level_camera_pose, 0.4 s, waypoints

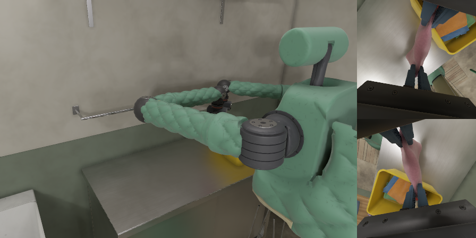R 279 665 1541, -3 100 -6, -93 -1 37, 8. L 239 667 1442, 2 100 7, 93 1 -37, 8. Base. Camera 948, 1 40 92, 100 -3 0
R570666635497600494407499537008 L560667610502600507593501463008 B500500500

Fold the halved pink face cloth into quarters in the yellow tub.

R583665643493600499421495561005 L566666622501600509579505439004
